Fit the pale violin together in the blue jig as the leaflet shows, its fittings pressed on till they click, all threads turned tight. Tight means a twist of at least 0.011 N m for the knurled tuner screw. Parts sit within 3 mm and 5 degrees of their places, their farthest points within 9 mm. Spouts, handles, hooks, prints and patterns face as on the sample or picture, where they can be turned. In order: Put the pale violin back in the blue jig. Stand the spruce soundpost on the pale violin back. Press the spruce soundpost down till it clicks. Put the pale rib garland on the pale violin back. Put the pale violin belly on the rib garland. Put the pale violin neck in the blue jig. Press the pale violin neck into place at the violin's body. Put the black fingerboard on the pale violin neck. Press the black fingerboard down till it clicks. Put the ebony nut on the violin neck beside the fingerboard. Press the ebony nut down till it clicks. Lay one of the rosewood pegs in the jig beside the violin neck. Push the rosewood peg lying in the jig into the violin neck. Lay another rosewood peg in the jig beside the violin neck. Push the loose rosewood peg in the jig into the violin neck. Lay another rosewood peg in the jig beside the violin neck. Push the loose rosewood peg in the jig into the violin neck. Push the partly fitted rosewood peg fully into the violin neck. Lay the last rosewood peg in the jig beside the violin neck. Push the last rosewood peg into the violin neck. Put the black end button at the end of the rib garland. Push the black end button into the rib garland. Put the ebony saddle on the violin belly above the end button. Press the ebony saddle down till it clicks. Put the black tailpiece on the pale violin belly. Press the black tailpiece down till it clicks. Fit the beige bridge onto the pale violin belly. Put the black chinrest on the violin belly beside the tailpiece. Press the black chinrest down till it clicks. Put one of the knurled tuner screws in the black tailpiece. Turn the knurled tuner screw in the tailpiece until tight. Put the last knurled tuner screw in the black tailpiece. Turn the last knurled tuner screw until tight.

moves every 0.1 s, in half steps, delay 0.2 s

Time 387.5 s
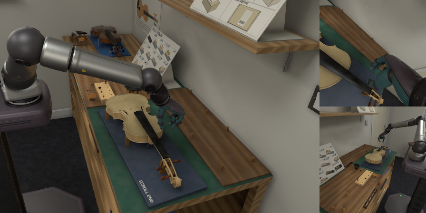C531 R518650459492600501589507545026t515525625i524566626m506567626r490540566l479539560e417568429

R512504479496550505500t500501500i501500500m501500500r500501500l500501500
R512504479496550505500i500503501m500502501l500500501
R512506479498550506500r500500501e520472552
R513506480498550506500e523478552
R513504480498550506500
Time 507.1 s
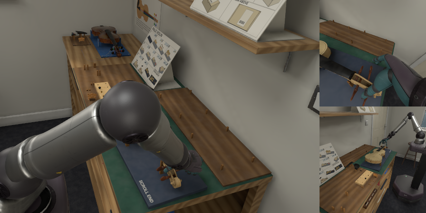C531 R531675433476589540588503547096t515488623i524606624m507606625r490540566l478540559e494565344

R495516506
R495514506
hold
hold
hold
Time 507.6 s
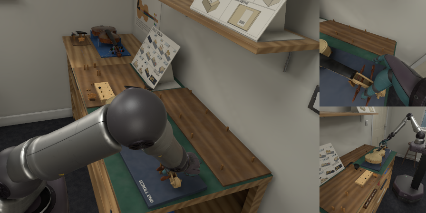C531 R530678435476588540588503547096t515488623i524606624m507606625r490540566l478540559e496567345

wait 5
R497498500
hold
hold
hold
R497500497500498503500t500502501i500498501m500497500
R494500498499498504500t500504501m500498500
R496500499499498504500t500509502i500496501m500495500r500501498l501500498
Rt500503501i500499500m500498500r500501500l501500500
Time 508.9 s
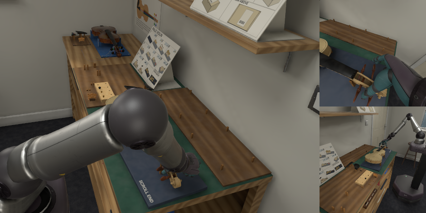C531 R530678435475588540588504547096t515489623i524604625m507605625r490540566l478540559e496568345

Rt500505502i500498501m500496501r500500499
R498498499t500499500i500504499m500499500r500500501
Rt500503501i500502499m500497500r500500499
Rt500499499i500499499r500500501
Rt500498500i500501500m500499500
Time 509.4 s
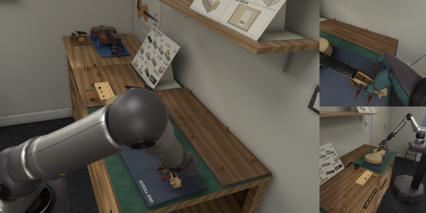C531 R530679435473588539588506548091t515495625i523601626m506600626r490540565l479540559e496567345

Rt500503500i500500501m500497500r499500500
Rt499500500i500498500m499500500r500500501
Rt500503500m500499500r500500499
Rt500500499i500498499m500499500r500500501
Rt500502500i500501500m500498500r500501500
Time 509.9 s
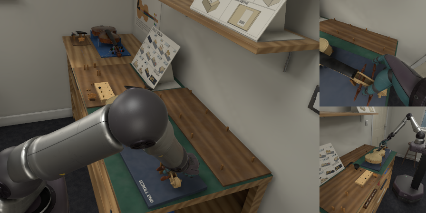C531 R530679435473588539588506548087t515496625i523598626m506598625r490540566l479540559e496567345

Rt500507501i500498501m500495500r500500498l500500498
Rt500510501i500496501m500493500r500500497
Rt500510501i500494501m500493500r500500497l500500497
Rr500500497
Rt500508500i500496500m500495500r500500497l501501498
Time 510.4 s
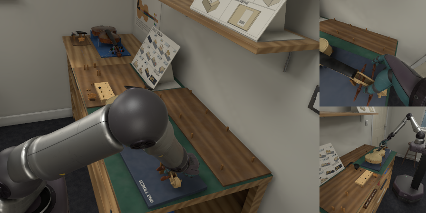C531 R530679435473588539588506548077t515503625i524596626m506594625r490540564l479540558e496567345

R498498499500502500500t500494499i500500499m501502500r500500502l500500502
R498498496500504500500m501503500r500500505
R499498494501508498500t500493499i499501499m501503500r500501504l500500502
R499498494500510497500t500498499r500500502l500500502
R499498494500512497500
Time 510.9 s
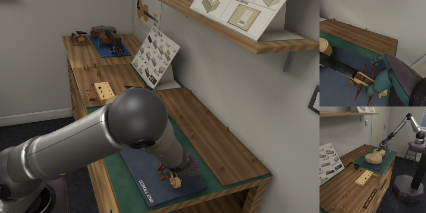C531 R530678435474588540588505547082t515498625i524595625m506595625r490540565l478540558e496567345

R499498494501510496500t500502500m500499500
R499498494501508498500l501499500
R499498494501506498500
hold
Ri500499500
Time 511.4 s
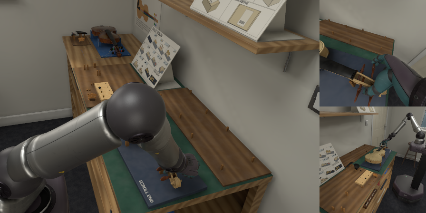C531 R530678434478588542591504541083t515498624i524596625m507596625r490540566l479539559e495565347

hold
hold
R498498499500502500500t500504501i500497501m500499500
R498498499500504500500t500511501i500493501m500495500r500500498l500501499
Rt501523500i499488501m500489499r500500497l500500498
R498500499500504500500t502535496i498481500m500483498r500500497l500500497
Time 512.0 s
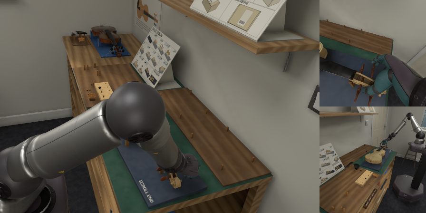C531 R530678434479588542592503539078t515502625i524594625m506595625r490540566l479539559e495565347

Rt502538495i498481500m500482498r500500497l501500497
Rt500494499i500507499m501499500r500500502l500500502
Rt501491499i500516499r500501503
R504498501m501501500
Rt500496500i499508499m501500501r500500501
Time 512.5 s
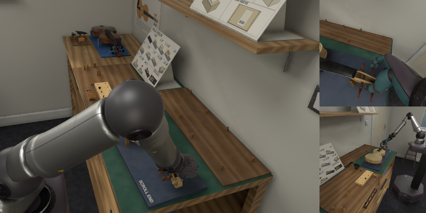C531 R530678433479588542593504537063t515507625i524583626m506588625r490540564l479539558e495565348

Rt500501500m501500500
R494498498t500503500i500499500
Ri500496501
Ri500495501
R497498497i499495500
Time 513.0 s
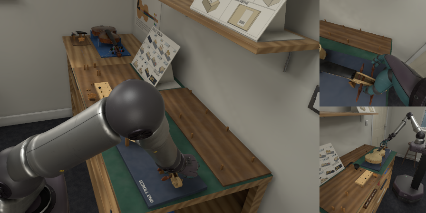C531 R530678434480588542593504537074t515503624i524594625m507590625r490540566l479539559e495565348

Ri499495500
Ri499496500
Ri499496500
Rt500501501
hold
Rt500502501m500500501
hold
R497498497501502496500t500502500i499499501
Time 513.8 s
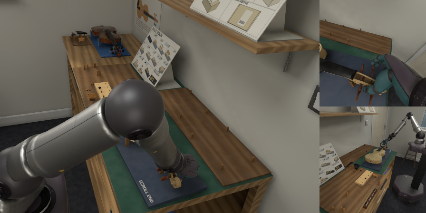C531 R530678433480588542593504537071t515503625i524589625m506590625r490540566l479539559e494564347

R497496497503504493500
R497494497506506489500m501501500e503512480
R498494496506506489500
Ri499500499m501500499
R497496497t500499499i499502499m501502499
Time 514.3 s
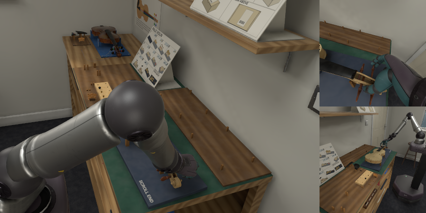C531 R530678433484588544594499535071t515504625i524589626m506590626r490540566l479539559e495566345

R498498499500504500500i499503499
R497498500i499503500
R499498502499506502500t500499500m501501500
R499498502499506502500
Ri499501500
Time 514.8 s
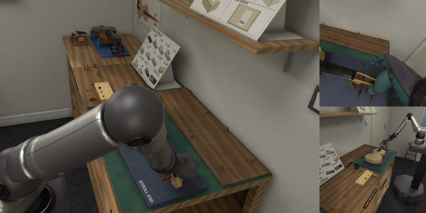C531 R530677433487588545594497533074t515503624i524591625m506593625r490540566l479539559e494565346

hold
Ri499501500m501499500
R498498499
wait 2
R498498499501498498500t500498500i499504500m501501500
R498498496501496498500
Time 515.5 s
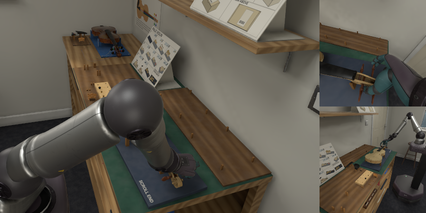C531 R530677433487588545595498531075t515502624i524592625m506593625r490540566l479539559e494564347

R498500496503494497500
R498500496503492497500t500497501i499503500m501502501
R500500497i500502500
R500500497500496497500t500499500m500502500
Ri501498500m499500500
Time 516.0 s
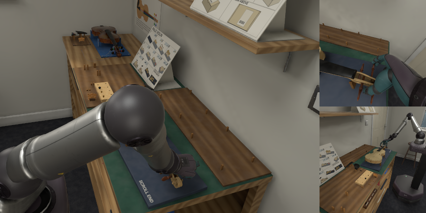C531 R530677433487588546594496534083t514498625i523598625m507596626r490540566l479539559e495566344

R497498500500500500500
hold
hold
R498498499500502500500
hold
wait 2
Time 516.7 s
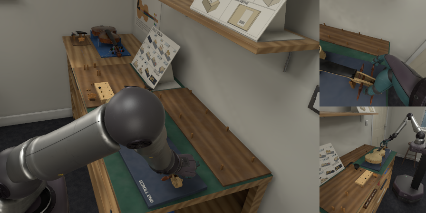C531 R530677433487588546594496534082t515499624i524596625m506596626r490540566l479539559e495566344

R500500500t500494500i500506500m500506500
Rt501489499i500508500m500511500
R503498500i500508499
R503496500m500505499
R504490495
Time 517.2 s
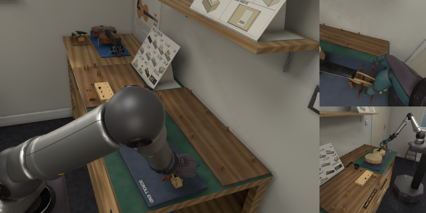C531 R530678433487588545594496534096t515489623i524604625m506605626r490540566l479539559e495566345

R502482491
R503474490493498499500
R502470491486496499500
R501474498475496496500
R501478506468494492500
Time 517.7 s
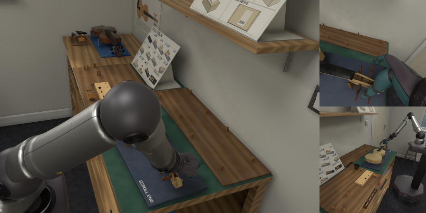C531 R531674432487589543594497535096t515488623i524606624m506607625r490540566l479539559e491562346

R500482513462494490500
R500482516459494490500
R500480516462494490500
R502480514465494490500
R500482513468494492500
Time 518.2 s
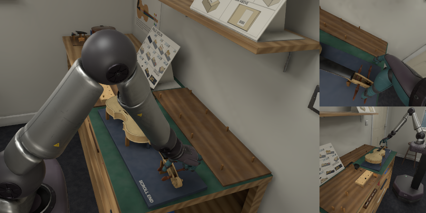C531 R531672433490598519592502539096t515488623i524606624m506607625r490540566l479539559e477549374

R498484512471496492500
R500486510475496493500
R501488506482498493500
hold
hold
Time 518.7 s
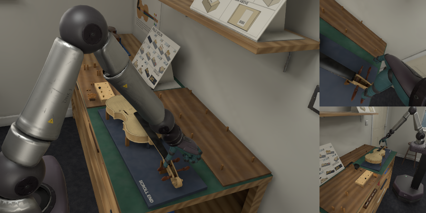C531 R531669435495600500591505541096t515488623i524606624m506607625r490540566l479539559e461547397

R500498497
hold
hold
hold
Ri498500500m499487500
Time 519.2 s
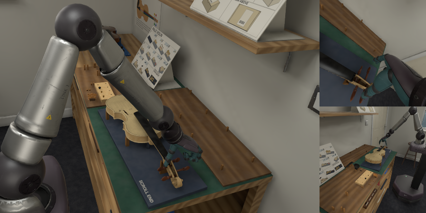C531 R532669435496600498591505541096t515488623i524606624m506607625r490540566l479539559e459548399

Ri495500500m498461491
Ri493500499m499444468
Ri494500499m501455454
Rm501479462
Rm501495481
Ri499500500
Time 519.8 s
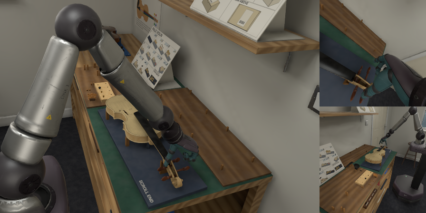C531 R532669435496600498591505541073t516488623i516605624m505545586r490540566l479539559e459548399

hold
Rm500500499
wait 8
R498506499
R498514499
R498522499
R498528496
